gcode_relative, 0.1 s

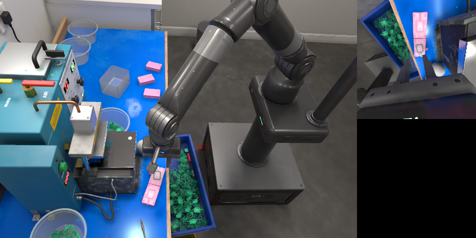R 572 383 103, -1 0 -100, 100 -4 -1, 33. Camera 591 801 856, -9 -62 -78, -100 4 8

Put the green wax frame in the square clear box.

G91 G1 X0.8 Y0.8 Z-0.1
